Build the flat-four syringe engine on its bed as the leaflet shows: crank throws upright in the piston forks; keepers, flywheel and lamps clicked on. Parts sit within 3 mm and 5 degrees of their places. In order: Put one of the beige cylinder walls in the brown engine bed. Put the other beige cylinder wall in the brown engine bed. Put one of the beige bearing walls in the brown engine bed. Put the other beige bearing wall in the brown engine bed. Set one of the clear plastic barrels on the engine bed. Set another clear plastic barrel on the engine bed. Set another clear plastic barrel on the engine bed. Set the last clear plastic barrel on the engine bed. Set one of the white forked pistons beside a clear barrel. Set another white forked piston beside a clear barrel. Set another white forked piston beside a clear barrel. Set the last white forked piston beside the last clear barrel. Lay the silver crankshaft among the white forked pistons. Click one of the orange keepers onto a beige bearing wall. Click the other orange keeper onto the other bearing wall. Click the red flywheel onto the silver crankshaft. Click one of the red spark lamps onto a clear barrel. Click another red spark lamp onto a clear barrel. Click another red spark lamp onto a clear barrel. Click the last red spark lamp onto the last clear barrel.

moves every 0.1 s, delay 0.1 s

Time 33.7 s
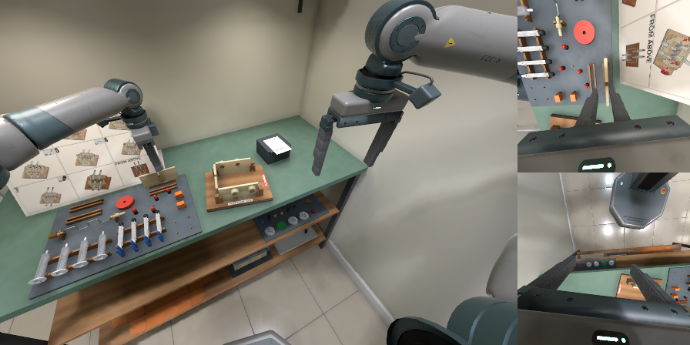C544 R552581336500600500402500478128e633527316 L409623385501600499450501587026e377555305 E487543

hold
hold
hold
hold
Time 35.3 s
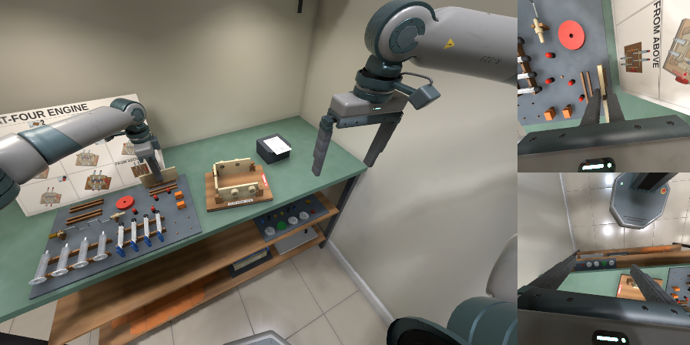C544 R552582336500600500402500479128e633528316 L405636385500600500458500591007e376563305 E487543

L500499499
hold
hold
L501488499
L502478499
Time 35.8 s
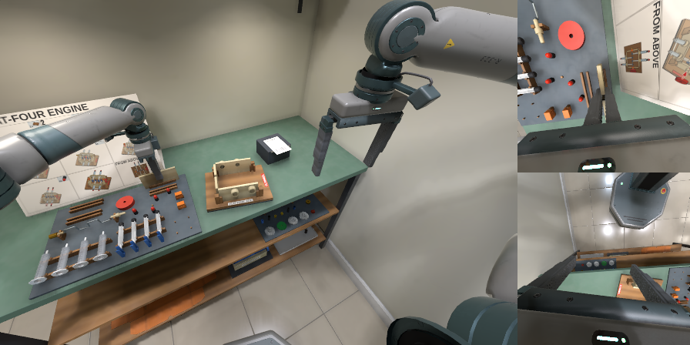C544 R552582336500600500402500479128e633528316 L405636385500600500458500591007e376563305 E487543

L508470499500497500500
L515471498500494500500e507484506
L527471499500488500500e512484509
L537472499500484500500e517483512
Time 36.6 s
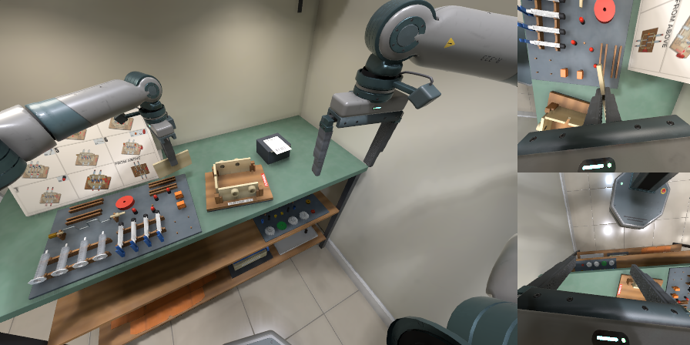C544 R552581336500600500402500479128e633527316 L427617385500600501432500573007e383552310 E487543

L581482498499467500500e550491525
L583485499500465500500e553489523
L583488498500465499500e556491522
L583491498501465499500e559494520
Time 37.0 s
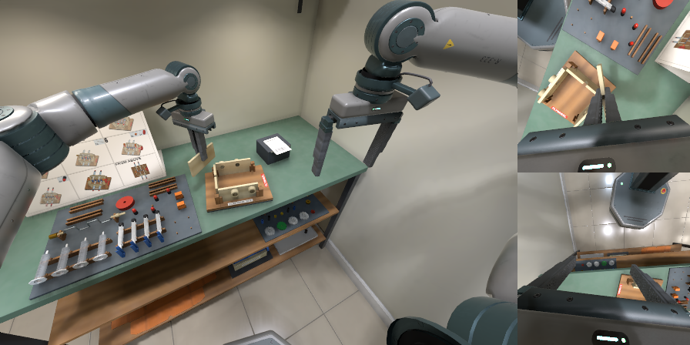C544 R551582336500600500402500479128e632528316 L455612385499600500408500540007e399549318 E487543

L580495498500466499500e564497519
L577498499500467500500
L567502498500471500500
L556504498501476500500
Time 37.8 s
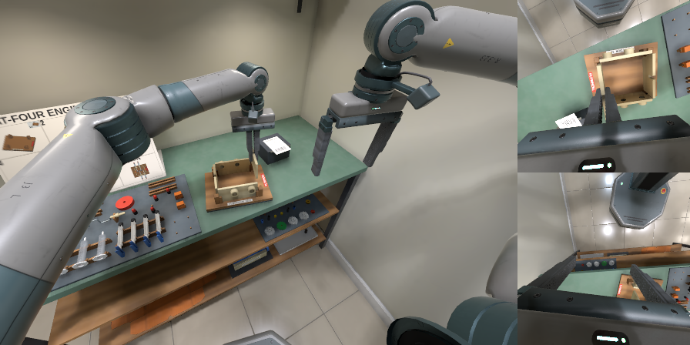C544 R551582336500600500402500479128e632527316 L497614384500600499402500480007e434549326 E487543

hold
hold
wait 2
L500500499
L501503499
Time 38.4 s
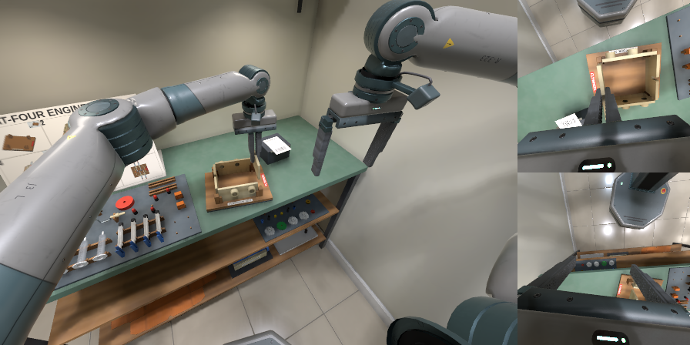C544 R551582336500600500402500479128e632527316 L498615384500600500402500478007e435550326 E487543

L501510499
L500517498
L498522498
L497524498e501513501
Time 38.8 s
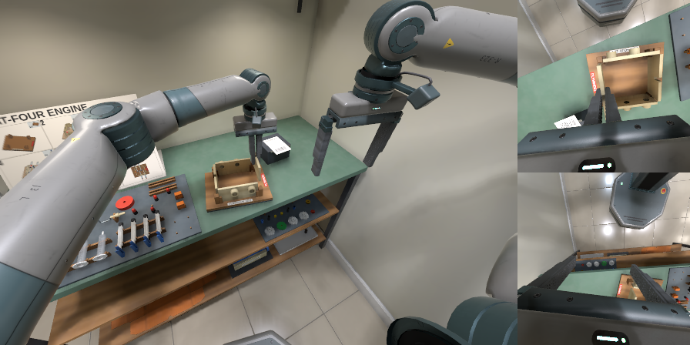C544 R551582336500600500402500479128e632527316 L498617384500600500402500479007e435552326 E487543

L497526499
L498527499
L499526498
L500521498
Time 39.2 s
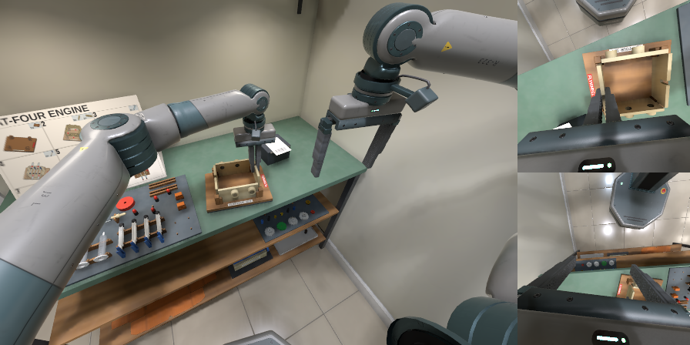C544 R551583336500600500402500479128e632528316 L498628384500600500402500479007e435558326 E487543

L500512499
hold
hold
hold
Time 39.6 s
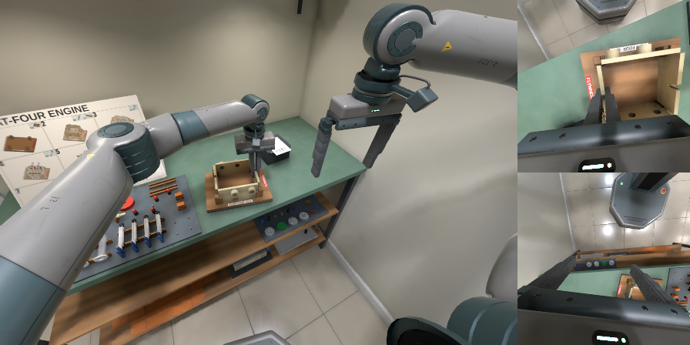C544 R551583336500600500402500479128e632528316 L498634384500600500402500479007e435561326 E487543

hold
L500500499500500500515
hold
hold
hold
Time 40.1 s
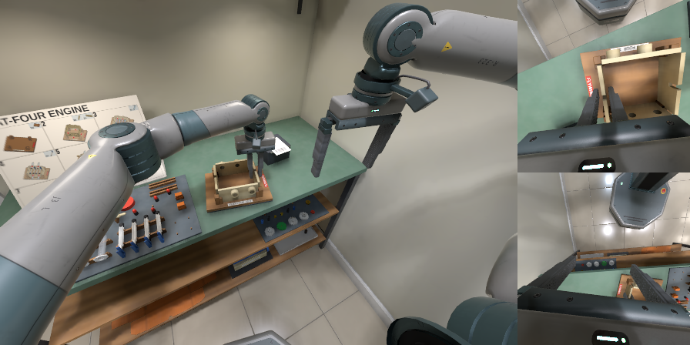C544 R551583336500600500402500479128e632528316 L498634384500600500402500479022e436561326 E487543

L498492498
L498480498
L498471498500501500500
L497468497500502500500
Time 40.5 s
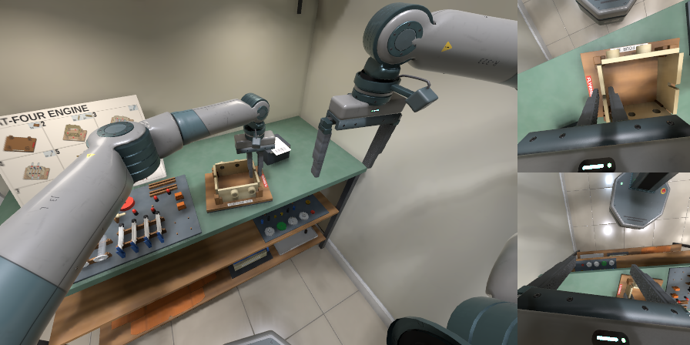C544 R551583336500600500402500479128e632528316 L498633384500600500402500479022e435560326 E487543

Re500501500 L491472493500507500500e490483499
L481476487500513500500
L470482480500522500500
L459486474500530500500
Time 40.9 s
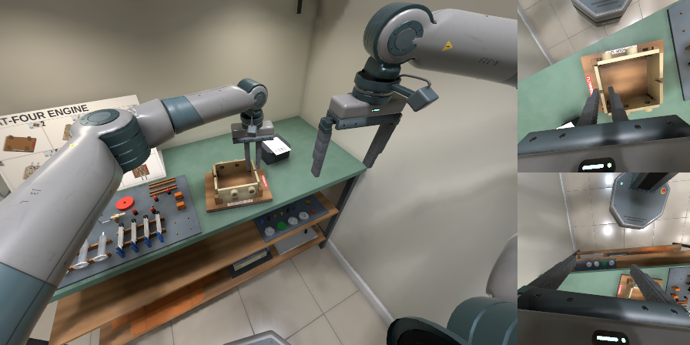C544 R551582336500600500402500479128e632527316 L495622382500600500401500486022e431553326 E487543

L450491468500537500500
L443495464499542500500e434499482
L439499461499545500507e433499478
L438502460499547500500
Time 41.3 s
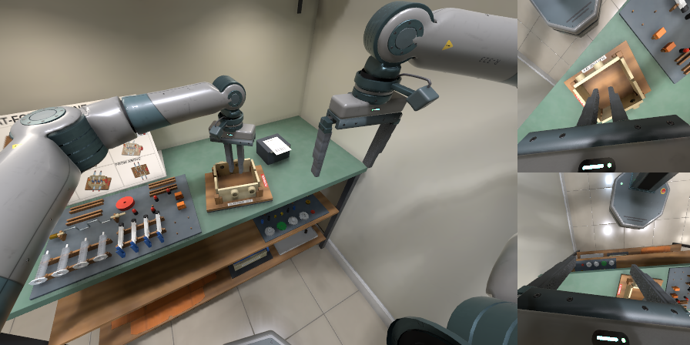C544 R551582336500600500402500479128e632527316 L479618373500600501404500527022e410551322 E487543

L438504459499547500500
L438505460499547500500
L437507460499547501500
L437508460499548501500
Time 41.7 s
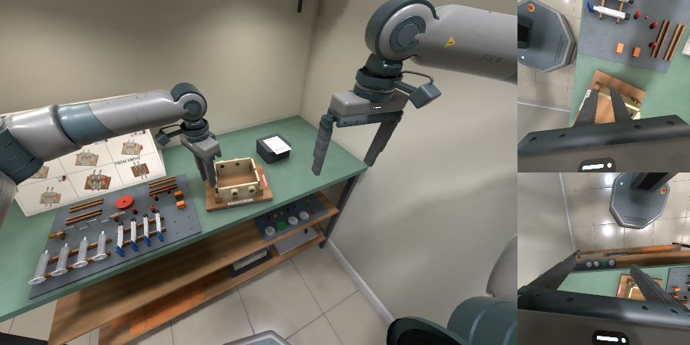C544 R551581336500600500402500479128e632527316 L458618359501600501433499575029e386552312 E487543

L438509460499548501500e446505457
L438509460499547500500
L438510460499546500500
L438511459499547500500
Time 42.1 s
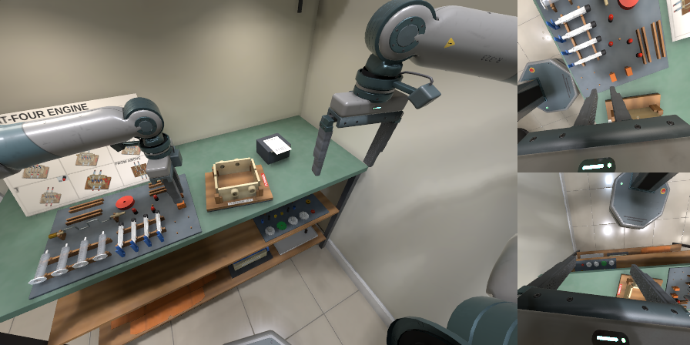C544 R552581336500600500402500479128e633527316 L436621346500600501485499599029e366554297 E487543

L438511460499547501500
L438511460499547501500
L440511461500546501500e465502441
L442511463500544500500
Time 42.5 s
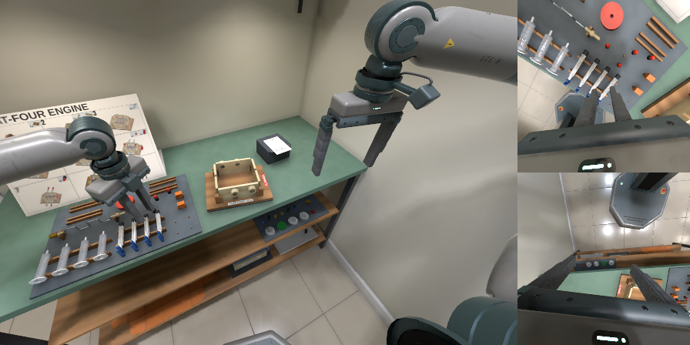C544 R552581336500600500402500479128e633527316 L414626333500600500541500591029e350557277 E487543

L448511466500540500500
L455509471499535500500
L464508476499528501500
L473506482500521501500
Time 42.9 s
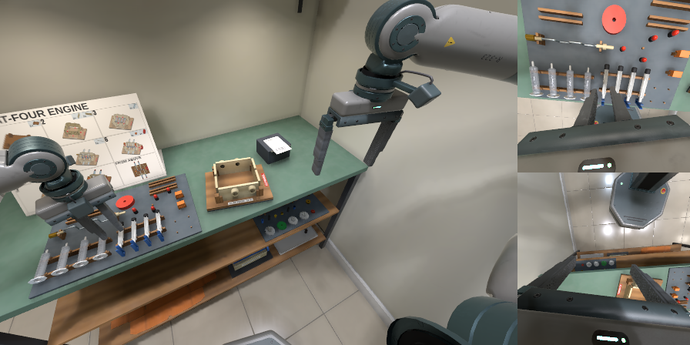C544 R552581336500600500402500479128e633527316 L395629321501600500580499560029e340558256 E487543

L483504488500514500500
L491501494
hold
hold
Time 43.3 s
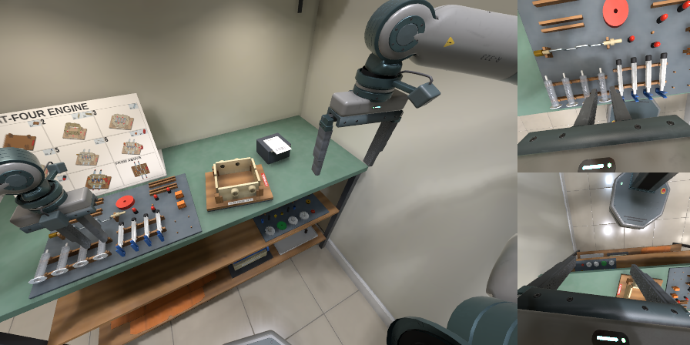C544 R552581337500600500402500479128e633527316 L388631317501600500591499542029e337558248 E487543

hold
hold
hold
L501508499
L501516499
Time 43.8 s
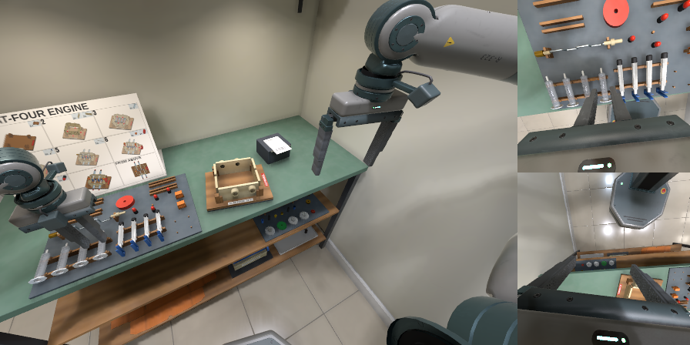C544 R552581337500600500402500479128e633527316 L387631317501600500591500542029e337558248 E487543

L501521499
L500518499
L500512499
L500507499
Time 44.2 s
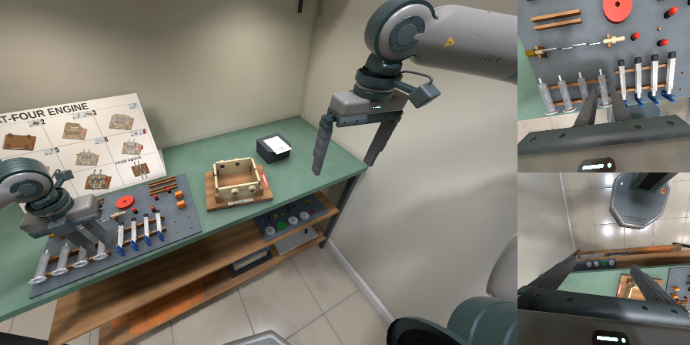C544 R552581336500600500402500479128e633527316 L387638316501600500591500542029e337561248 E487543

hold
hold
hold
L500499499500500501471
hold
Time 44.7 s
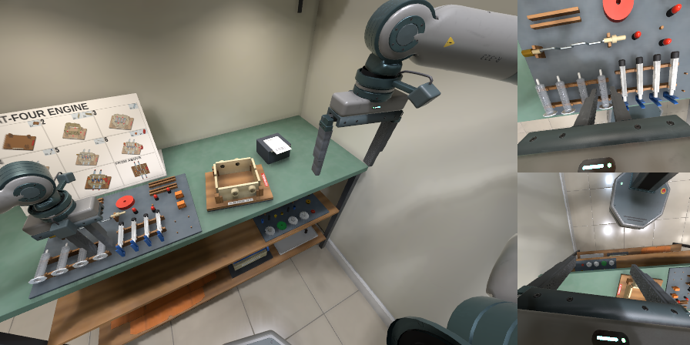C544 R552581336500600500402500479128e633527316 L387639316501600500591500542029e337562248 E487543

hold
hold
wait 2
L501490500
L503480501e500489503
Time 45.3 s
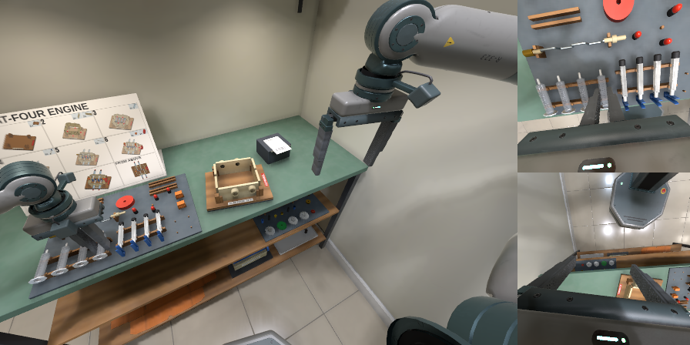C544 R552581337500600500402500479128e633527316 L387639316500600500591500542016e337562249 E487543

L507473505
L513473508500501500500
L521475514500502500500
L529476521500503500500
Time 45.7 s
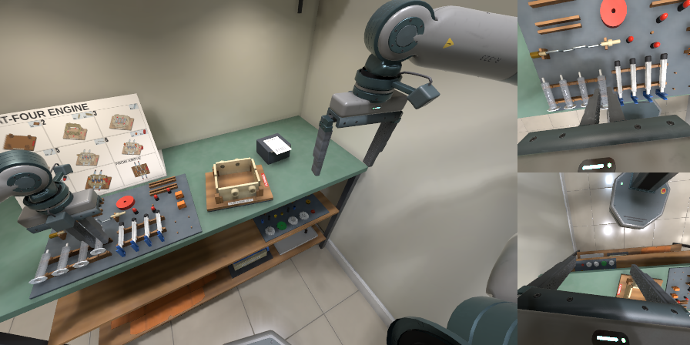C544 R552581337500600500402500479128e633527316 L389632318500600500591500542016e338558251 E487543

L538478528500503500500
L545479534500503500500
L553481539500504500500
L558483543500505500500e537490565
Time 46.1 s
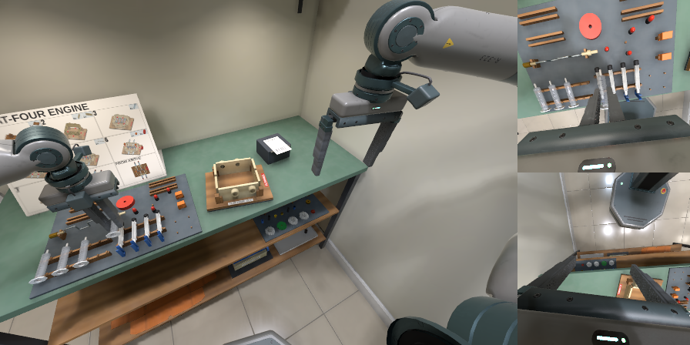C544 R552581337500600500402500479128e633527316 L401624327500600500592500539016e343556265 E487543

L562486545500505500500
L563488547501505500500
L564490547501505499500
L564492548501505499500
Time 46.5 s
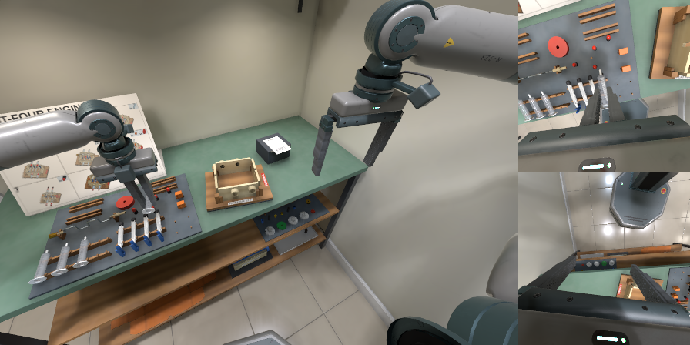C544 R552581336500600500402500479128e633527316 L422619343499600499594501533016e358552288 E487543

L564495548501505499500e561497554
L564498548501505500500e563498549
L562500546502505500500e563500543
L558503543502504500500e562504537
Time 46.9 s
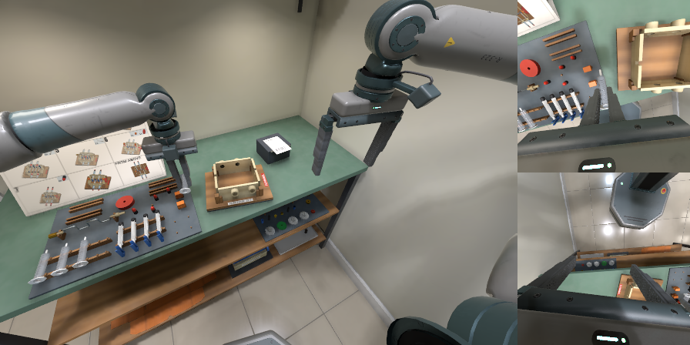C544 R552581336500600500402500479128e632527316 L445617359500600498596501527016e379551307 E487543

L550506538502504500500e557505530
L541508532e550505523
L529511523501502499500
L518512514501502499500
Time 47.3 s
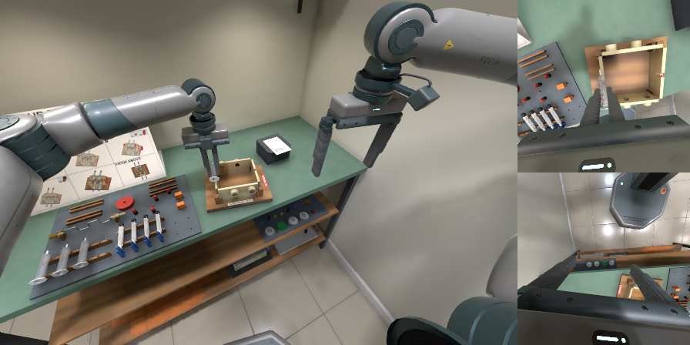C544 R551582336500600500402500479128e632527316 L462619372499600499597501523016e400553318 E487543

L508509507
hold
hold
hold
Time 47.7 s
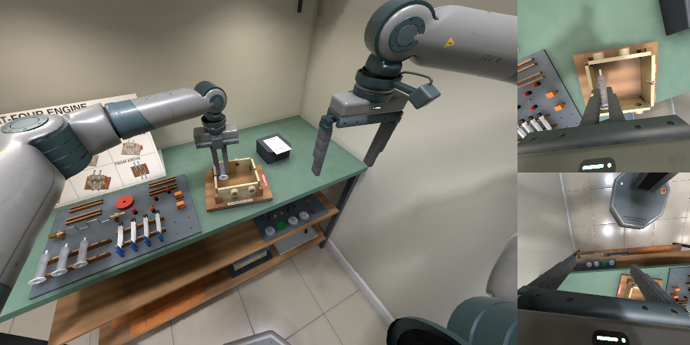C544 R551581336500600500402500479128e632527316 L469623377500600499598500521016e406554321 E487543

hold
hold
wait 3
L498508499
L498517499
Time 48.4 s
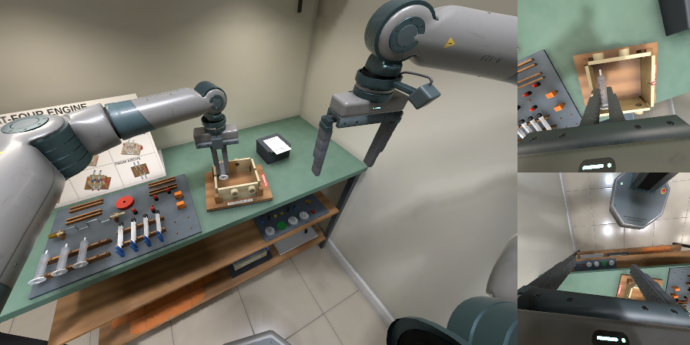C544 R551581336500600500402500479128e632527316 L469623377500600499598500521016e405554321 E487543

L498523500
L499522502
L498514508
L496507513
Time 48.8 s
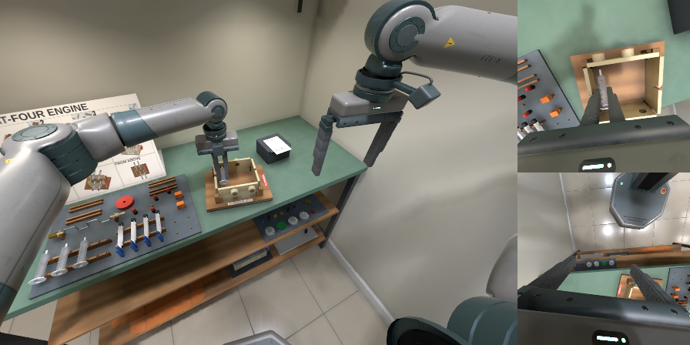C544 R551581336500600500402500479128e632527316 L469630378500600499598500521016e406559321 E487543

L495501515
L496500513501499500500
L497499511
L497499511
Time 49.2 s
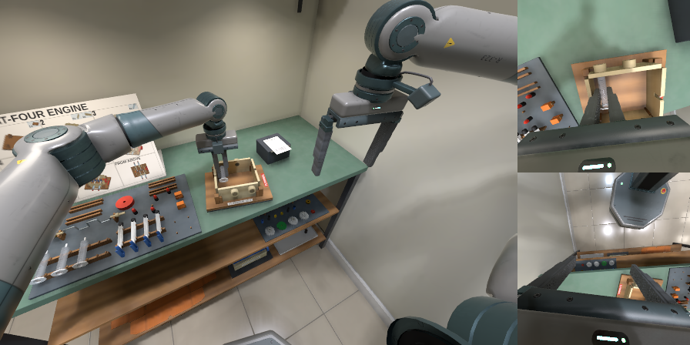C544 R551581336500600500402500479128e632527316 L467632383500600499598500521016e408560321 E487543

L496498514
L495499517
L496499513
hold
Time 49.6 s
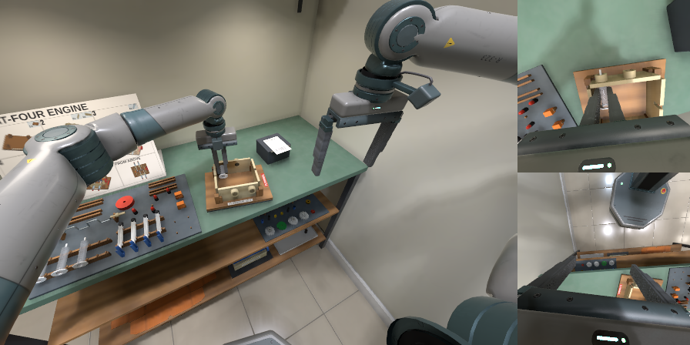C544 R551581336500600500402500479128e632527316 L466632389500600499598500522016e412560322 E487543

hold
hold
hold
L500499498500500500510
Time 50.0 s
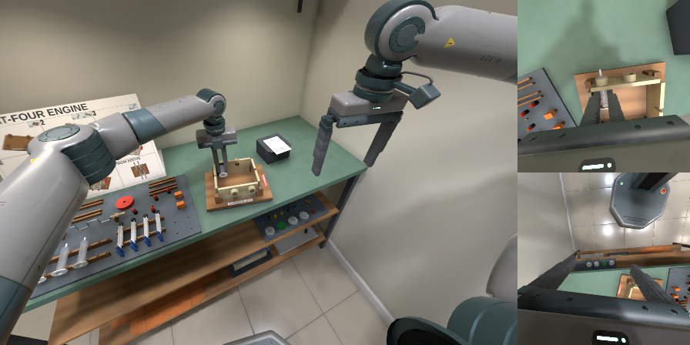C544 R551581336500600500402500479128e632527316 L466632390500600500598500522016e413560323 E487543

L500499498500500500507
L500497498
L500489496
L501481492e498489500
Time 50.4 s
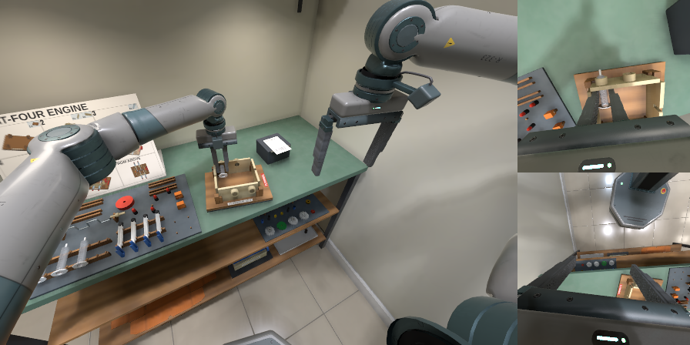C544 R551581336500600500402500479128e632527316 L466631390500600500598500522023e413560323 E487543

L503481481e489487497
L505488470
L507496465
L506500468500500500490
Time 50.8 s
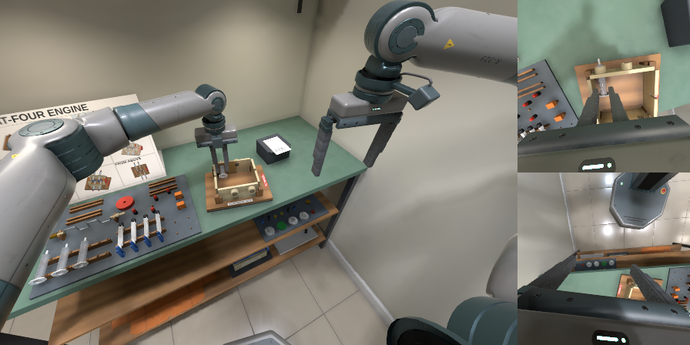C544 R551582336500600500402500479128e632527316 L468626383500600500598500522023e409557322 E487543

L504507479
L501514491
L498513506
L495507519
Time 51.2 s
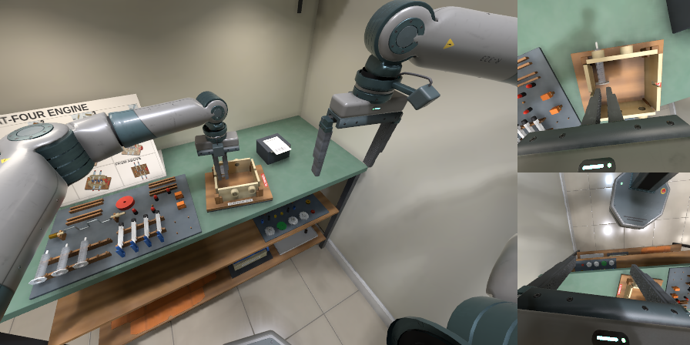C544 R551582336500600500402500479128e632527316 L469629377500600500598500522013e405558320 E487543

L493502527
L492500529
L493499526
L495498520
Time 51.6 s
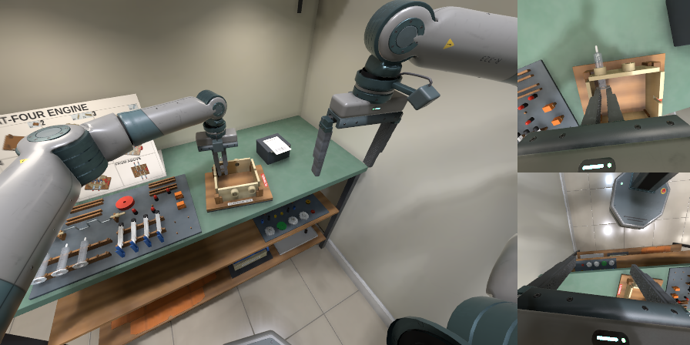C544 R551582336500600500402500479128e632527316 L467631386500600499598500522013e410560322 E487543

L497498511
hold
hold
hold
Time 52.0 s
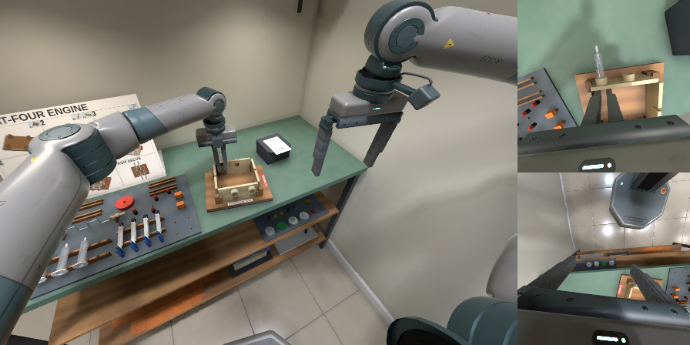C544 R551582336500600500402500479128e632527316 L466631390500600500598500522013e413560323 E487543

L500499496
L501497493
L501488492e498492500
L500478492e497485500
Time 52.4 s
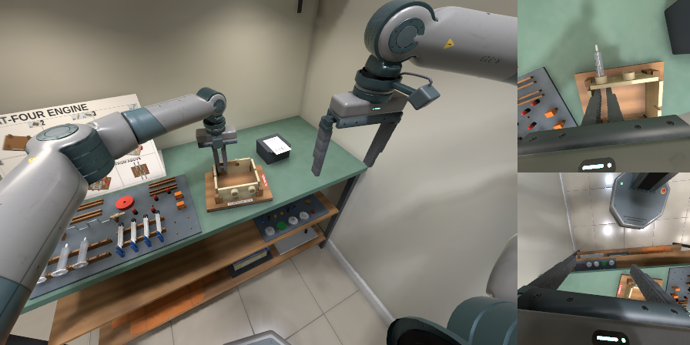C544 R551582336500600500402500479128e632527316 L466630389500600500598500522013e413560323 E487543

L497471493
L494472491
L486476486
L477481479499499500500
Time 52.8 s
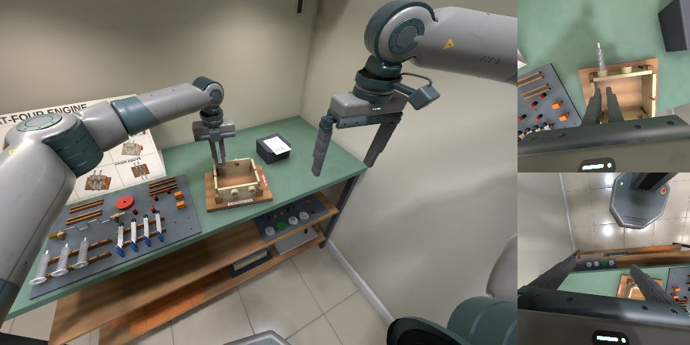C544 R551582336500600500402500479128e632527316 L465621387500600500598500522013e410554322 E487543

L465486470500497500500
L456491462
L448496454500496500500e438499469
L442500449499496500516e436499463
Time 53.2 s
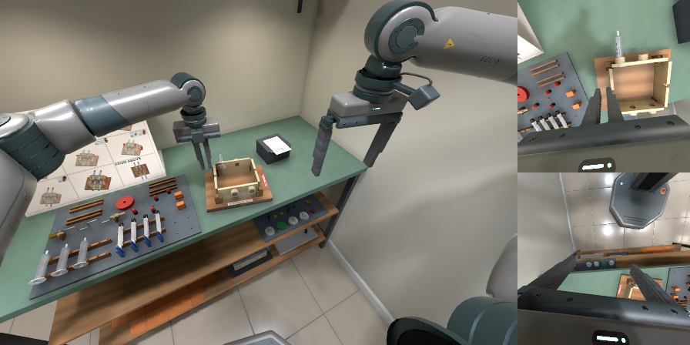C544 R551582336500600500402500479128e632527316 L453617377500600501597500524013e396552317 E487543

L439504445499495500500
L437507444498496499500
L437509444498496499500
L436510444499496500500
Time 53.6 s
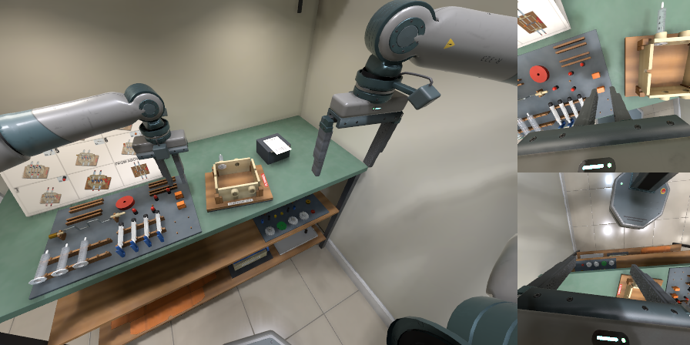C544 R551582336500600500402500479128e633527316 L435618361500600501596500529029e372552302 E487543

L437512444499495500500e447506439
L437513444499495500500
L438514445499495500500
L438515445499496500500
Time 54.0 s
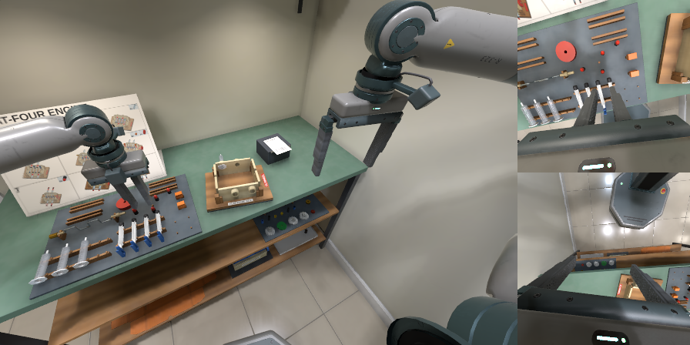C544 R552582336500600500402500479128e633527316 L410623340500600501594499535029e353555281 E487543

L440515447499496500500
L443515449499496500500
L450513455499496501500
L458511462499497501500e485499449
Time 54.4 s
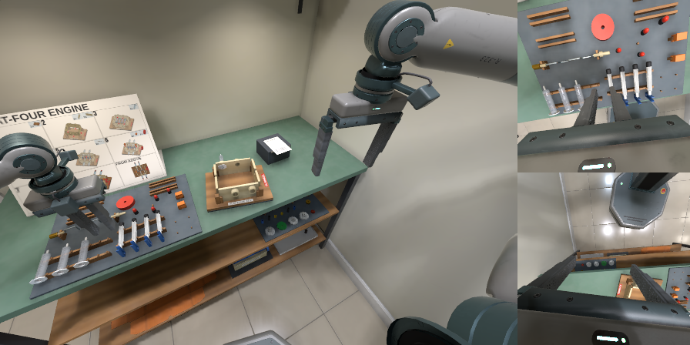C544 R552582336500600500402500479128e633527316 L389628322501600501592499540029e340558256 E487543

L468508471e491499462
L477505479499499500500
L487503488
L494501495500499500500
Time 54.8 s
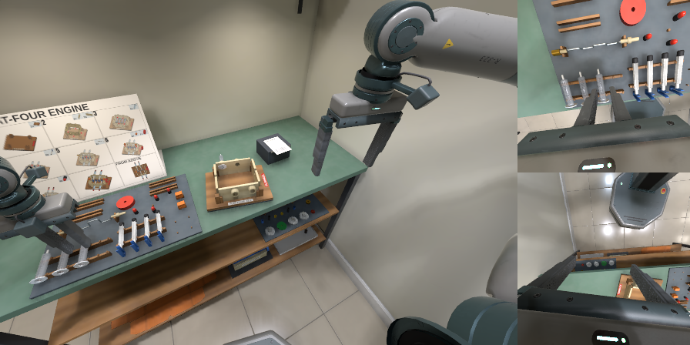C544 R552582337500600500402500479128e633527316 L378631313500600500591500542029e335558240 E487543

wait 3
L501499499
hold
L502499499
hold
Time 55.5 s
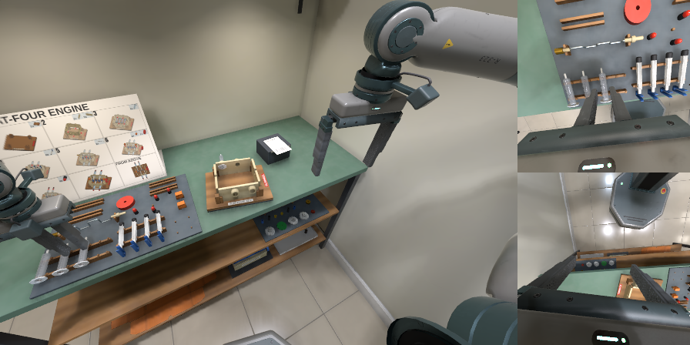C544 R552582337500600500402500479128e633527316 L377632312500600500591500542029e335558238 E487543

L502499499
hold
hold
L501508500
L501516500
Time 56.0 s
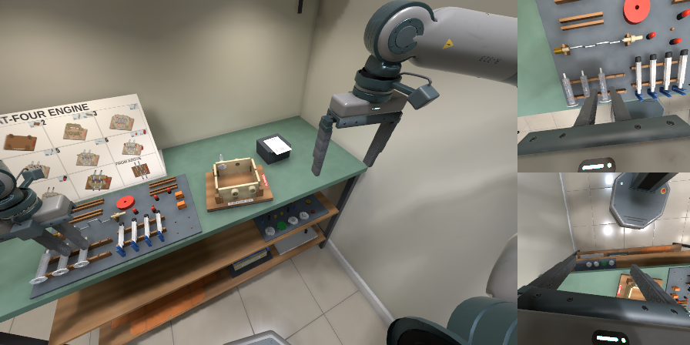C544 R552582337500600500402500479128e633527316 L377632312500600500591500542029e335558238 E487543

L501520499
L500518499
L500512499
L500507499
